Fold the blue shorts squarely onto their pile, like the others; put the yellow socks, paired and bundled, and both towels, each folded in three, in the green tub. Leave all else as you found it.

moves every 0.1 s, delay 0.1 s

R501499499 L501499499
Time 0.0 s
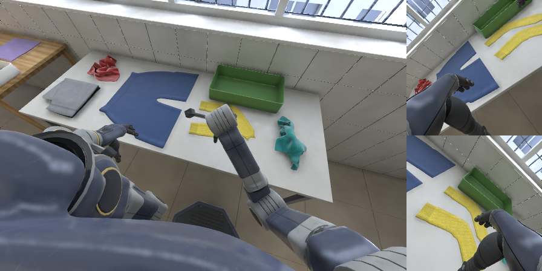C559 R519632335500600500529500596096t515488623i521606624m504606625r487607622l472604602e550625258 L430629313500600500471500404096t515512623i521394624m504394625r487393622l472396602e459632258 E517559

B501502500
B503507500
B506513500
R498500500 L498501500 B509520500
B512527500
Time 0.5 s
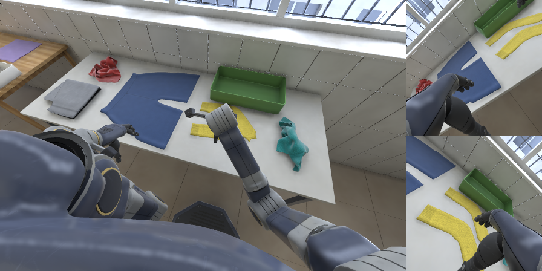C559 R519632336500600500529500596096t515488623i521606624m504606625r487607622l472604602e550625258 L429628313500600500471500404096t515512623i521394624m504394625r487393622l472396602e459633258 E517559

B515533500
B517538500
B519543499
B522548499
B524553500
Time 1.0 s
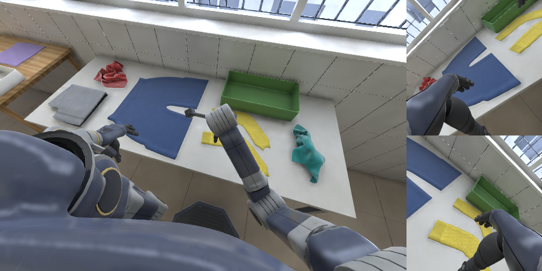C559 R519632335500600500529500596096t515488623i521606624m504606625r487607622l472604602e552625257 L430629313500600500471500404096t515512623i521394624m504394625r487393622l472396602e461633256 E517559

B525557500
B526559500
B528562500
B529564499
B529564499
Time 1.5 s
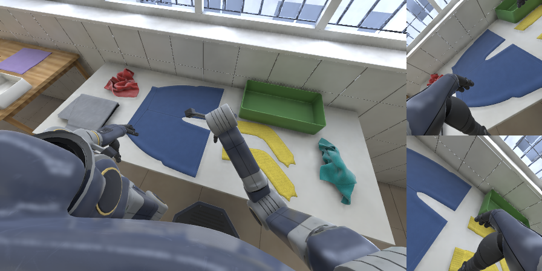C559 R519632335500600500529500596096t515488623i521606624m504606625r487607622l472604602e553625256 L430629313500600500471500404096t515512623i521394624m504394625r487393622l472396602e462633255 E517559

B529564500
B529564500
B528563499
B527562499
B526559500
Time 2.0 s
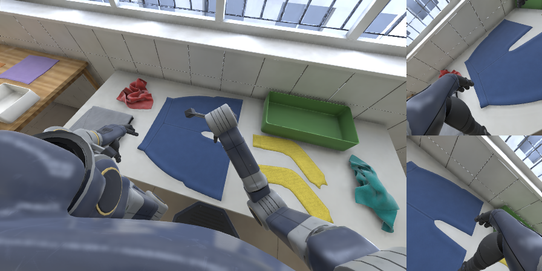C559 R519632335500600500529500596096t515488623i521606624m504606625r487607622l472604602e553625256 L430629313500600500471500404096t515512623i521394624m504394625r487393622l472396602e462632255 E517559

B525556500
B524552500
B522548500
B519542500
B516537499
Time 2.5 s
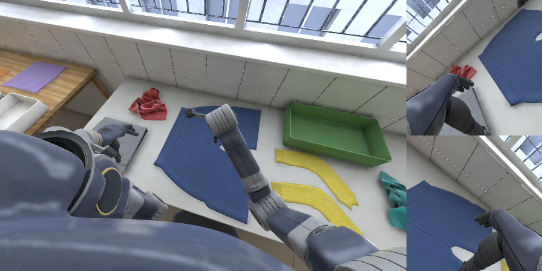C559 R519632335500600500529500596096t515488623i521606624m504606625r487607622l472604602e553625256 L430629312500600500471500404096t515512623i521394624m504394625r487393622l472396602e462632255 E517559

B514532500
B512526500
B509519500
B505513500
B502506500
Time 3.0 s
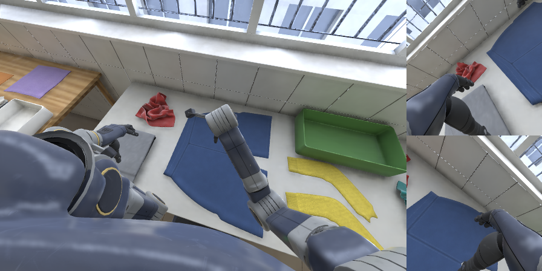C559 R519632335500600500529500596096t515488623i521606624m504606625r487607622l472604602e552625257 L430629312501600499471500404096t515512623i521394624m504394625r487393622l472396602e461632256 E517559

hold
hold
R501500499 L501499499
hold
hold
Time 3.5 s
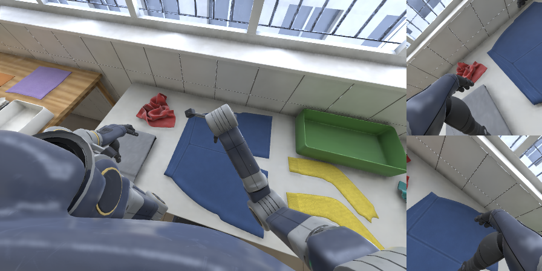C559 R519632335500600500529500596096t515488623i521606624m504606625r487607622l472604602e550625258 L430629313500600500471500404096t515512623i521394624m504394625r487393622l472396602e459633258 E517559

hold
hold
hold
hold
hold
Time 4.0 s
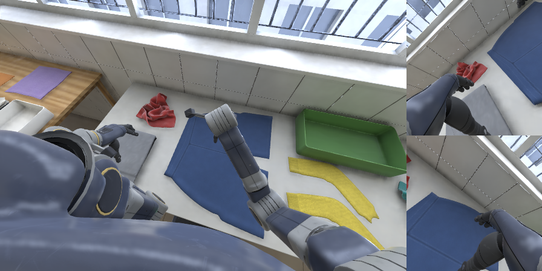C559 R519632335500600500529500596096t515488623i521606624m504606625r487607622l472604602e550625258 L430629313500600500471500404096t515512623i521394624m504394625r487393622l472396602e459633258 E517559

R500503499e500503500 L500503499e500503500
R500510499e500510500 L500510499e500510500
R501518499e500517500 L501517499e500517499
R501523499e501521498 L501523499e500520494
R501524499e501522498 L501525498e500520491
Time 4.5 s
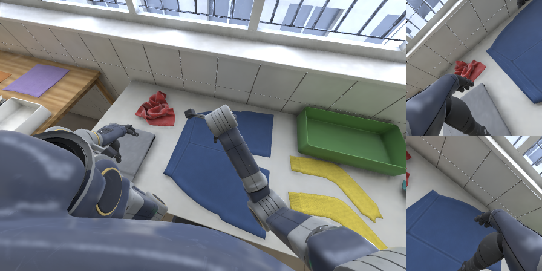C559 R519633335500600500529500596096t515488623i521606624m504606625r487607622l472604602e550624258 L430630313500600500471500404096t515512623i521394624m504394625r487393622l472396602e459631257 E517559

R500522498e500521499 L501522498e500520495
R500519498e500520500 L501519499e500520500
R501516499e500519502 L500516499e500520506
R501510500e499516504 L500510499e499518513
hold
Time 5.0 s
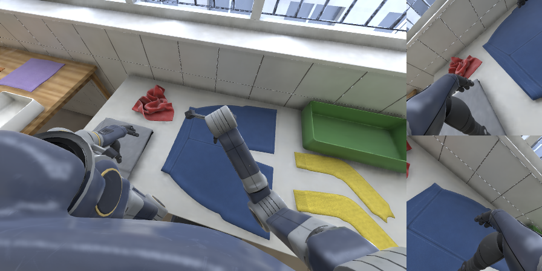C559 R519633335500600500529500596096t515488623i521606624m504606625r487607622l472604602e550625257 L430630313500600500471500404096t515512623i521394624m504394625r487393622l472396602e460631255 E517559

hold
hold
hold
hold
R511500503t500508501i500492501m500492500r500492500l500494503 L509500507t500492501i500508501m500508500r500508500l500506503
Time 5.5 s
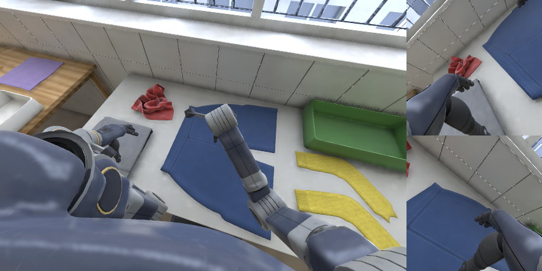C559 R519632335500600500529500596096t515488623i521606624m504606625r487607622l472604602e550625258 L430629313500600500471500404096t515512623i521394624m504394625r487393622l472396602e459633258 E517559

R523500508t500512501i500488501m500488500r500488500l500491505 L518500517t500489501i500512501m500512500r500512500l500509505
R535500514t500512501i500487501m500488500r500488500 L527500527t500488501i500513501m500512500r500512500
R543501519t500512500i500489500m500488500r500488500l501494503 L533501534t500488500i500511500m500512500r500512500l501506503
R545501520t500512500i500489500m500488500r500488500l501491503 L535502536t500488500i500511500m500512500r500512500l501509503
R545501520t500511500i500490500m500489500r500489500l501490502 L534502536t500489500i500510500m500511500r500511500l501510502
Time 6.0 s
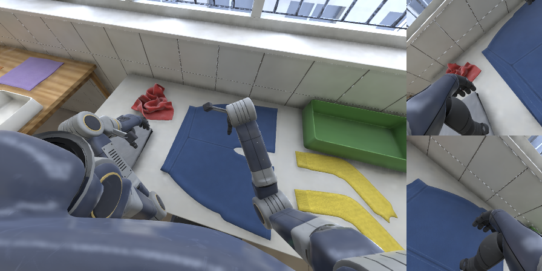C559 R535633343500600500529500596070t515504624i521588626m504590625r488590622l472594607e554625258 L442629326500600499471499404069t515496624i521412626m504410625r488410622l472406607e459633257 E517559

R543502520t500508500i500497500m500498500r500495500l500492501 L532503535t500492500i500503500m500502500r500506500l500508501
R541503520t500501500i500498500m500498500r500498500l499502499 L531504534t500499500i500502500m500502500l499498499
R539504520t500505500i500496500m500497500r500499500l499500498 L530505534t500495500i500504500m500503500r500501500l499500498
R539504520t501515498i500490499m500493499l499501498 L528506533t501484498i500510499m500507499l499499498
R538504520501499500500t500503500i500498500m500499500r500499500l499500498 L527507532t500497500i500502500m500501500
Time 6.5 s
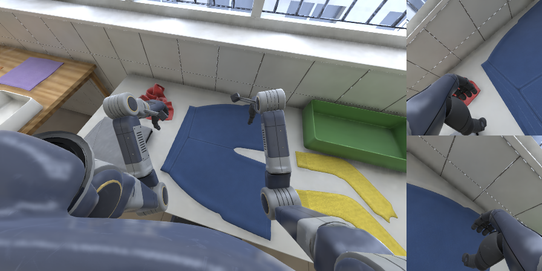C559 R558634354500600499529501596050t515515624i521579626m504581625r488582622l473582610e559623262 L459632346500600499471499404050t515485624i521421626m504419625r488418622l473418610e460632266 E517559

R536505521t500495500i500503500m500501500 L526508532501499500500t500505500i500497500m500499500
R534506521 L525508531
R533506520 L524509531
R532507520 L523510530e513494517
R532508521l500499500 L522511530
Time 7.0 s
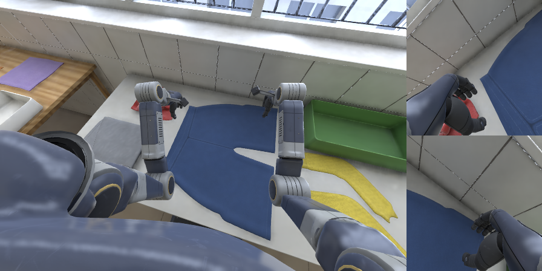C559 R577638366500600500528500596052t515514624i521580625m504581625r488581622l472583609e565619269 L473637364500600499471499404051t515486624i521420625m504419625r488419622l473417609e465630276 E517559

R530510521 L520513529
R528514521 L518516528
R526522521 L517523528
R524528520 L516529526
R518525515 L512526519
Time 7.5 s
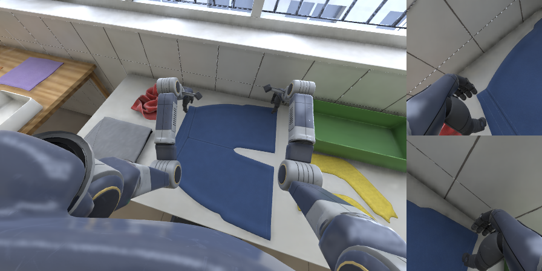C559 R593647378500600499528501596052t515513624i521580625m504581625r488581622l472583609e571611277 L484647380500600499471499404052t515487624i521420625m504419625r488419622l473417609e470626284 E517559

R511518510 L507518512
R505509504 L502508505
L499502501501500500500
hold
hold
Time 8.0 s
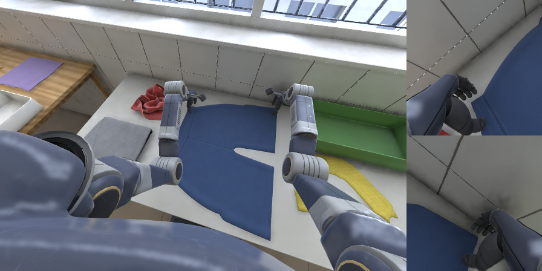C559 R598654382500600500528500596052t515513624i521580625m504581625r488581622l472583609e573606281 L487654385500600500471500404052t515487624i521420625m504419625r488419622l473417609e471625287 E517559

hold
hold
R499499499
L499499498
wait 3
R500500499 L500500499
R500502499 L501502499
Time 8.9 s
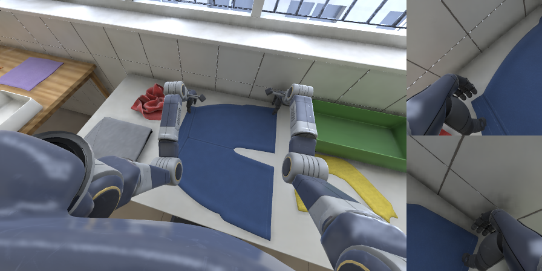C559 R597654382500600500528500596052t515513624i521580625m504581625r488581622l472583609e573606281 L487654385500600500471500404052t515487624i521420625m504419625r488419622l473417609e471625286 E517559

R500504499 L501505499
R500506499 L500506499
R500506499 L500506498
R500506499 L500506498
R500506498 L501507498
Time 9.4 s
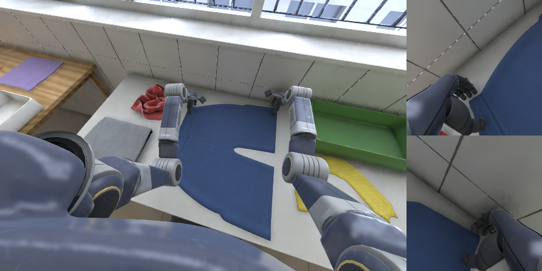C559 R598657382500600500528500596052t515513624i521580625m504581625r488581622l472583609e573606281 L487657385500600500471500404052t515487624i521420625m504419625r488419622l473417609e470625286 E517559

R500506499 L501507498
R500505499 L501505499
R499503499 L500503499
hold
hold
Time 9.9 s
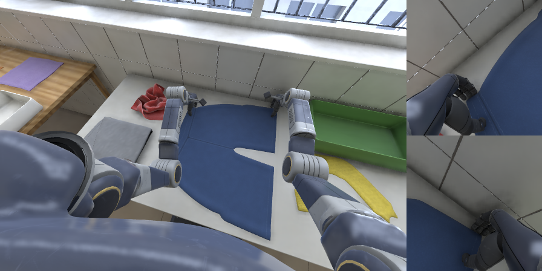C559 R598660383500600500528500596053t515513624i521580625m504581625r488581622l472583609e573606281 L488660385500600500471500404052t515487624i521420625m504419625r488419622l473417609e470626285 E517559

L500502499
Rt500501500
Rt500505500i500496500m500496500r500496500l500494500 Lt500495500i500504500m500504500r500504500l500504500
R500502498i500495500m500495500r500495500l500493500 Li500505500m500505500r500505500l500505500
Rt500505500i500495500m500495500r500495500l500493500 Li500505500m500505500r500505500l500505500
Rt500505500i500495500m500495500r500495500l500494500 Lt501495500i500505500m500505500r500505500l500505500
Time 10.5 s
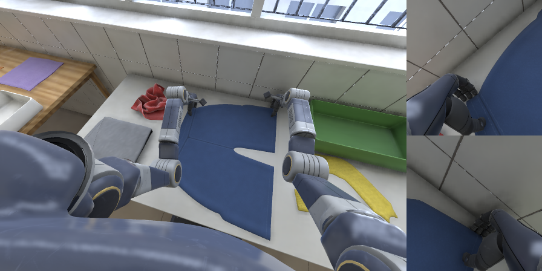C559 R598659383500600500528500596047t515514624i521576626m504577625r488577622l472576609e573605282 L488660385500600500471500404046t514485624i521424626m504423625r488423622l472421609e470625285 E517559

Ri500495500m500495500r500495500l501494500 Li500505500m500505500r500505500l500505500
Rt500505500i500495500m500495500r500495500l501494500 Li500505500m500505500r500505500l500505500
Rt500505500i500495500m500495500r500495500l500495500 Lt500495500i500506500m500505500r500505500l500505500
Rt500505500i500494500m500495500r500495500l500495500 Li500506500m500505500r500505500l500505500
Rt500506500i500494500m500495500r500495500l500496500 Lt500494500i500506500m500505500r500505500l500505500
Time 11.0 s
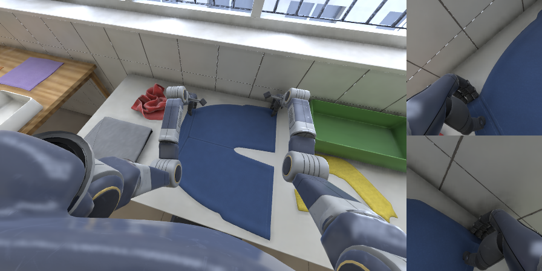C559 R598659383500600500528500596037t515517624i521569626m504569625r488569622l472568609e573605282 L488660385500600500471500404037t515483624i521431626m504431625r488430622l472429609e470625286 E517559

Rt500506500i500494500m500495500r500495500l500495500 Li500506500m500505500r500505500l500505500
Rt500507500i500494500m500495500r500495500l500496500 Lt500494500i500506500m500505500r500505500l500505500
Rt500507500i500494500m500495500r500495500l500496500 Lt500493500i500507500m500505500r500505500l500505500
Rt500508500i500494500m500495500r500495500l500496500 Lt500493500i500507500m500505500r500505500l500505500
Rt499508500i500493500m500495500r500495500l500496500 Lt500492500i500507500m500505500r500505500l500505500
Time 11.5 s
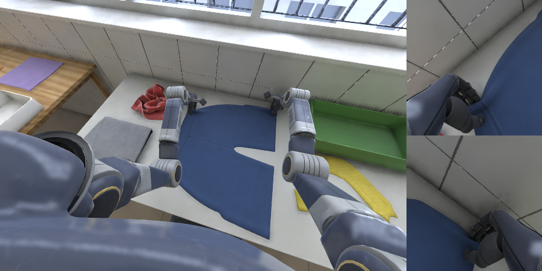C559 R598659383500600500528500596025t516521625i521560626m504561625r488561622l472561609e573605282 L488659385500600500471500404025t515479625i521440626m504438625r488438622l472437609e471625286 E517559

Rt499509499i500493499m500495500r500494500l500496500 Lt500492500i500508499m500505500r500505500l500505500
Rt499510499i500493499m500495500r500494500l500496500 Lt500492500i500508499m500506500r500505500l501505500
Rt499509499i500493499m500495500r500494500l500496500 Lt500491499i500508498m500506499r500505500l501505500
Rt499508499m500495499r500494500l500495500 Lt500491499m500506499r500506500l500505500
Rt499502500i500495499m500494500r500494500l500495500 Lt500491499m500505500r500506500l500505500
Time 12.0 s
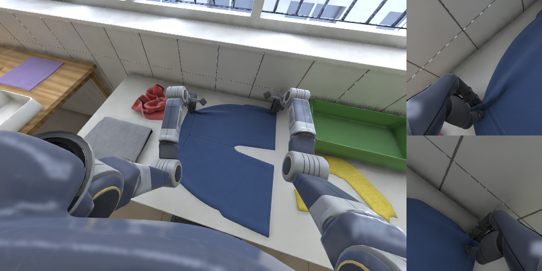C559 R598659383500600500528500596009t516529625i521551626m504554626r488552622l472554609e573605282 L488659385500600500471500404008t515472625i521450625m504447625r488446622l473445609e471625286 E517559

Rm500494500l501495500 Lt500496499m500505500r500506500l500505500
Rt499502499m500494500 Lt500495499i500502500m500503500
Rt500518496i499493498m500497498 Lt501482495i499507497m500503497
Rt502530490i498487495m501495496 Lt502470490i498513495m501506496
Rt503539483i497482491m501492494 Lt504461484i497517492m501509495
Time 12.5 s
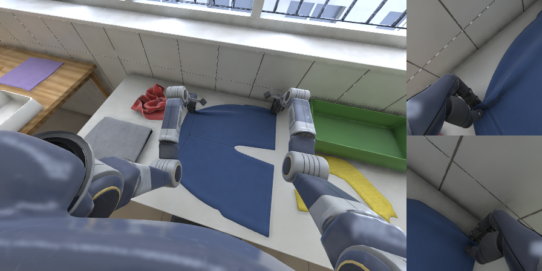C559 R598659383500600500528500596003t516530625i521548625m504548625r488547622l473549609e573605282 L488659385500600500471500404003t515470625i521452625m504450625r487453622l472451609e470625286 E517559

Rt503537484i497482491
Li497518491m500510495
Lt504463483m500511495
Rm501492496 Li497519491
Li497520490
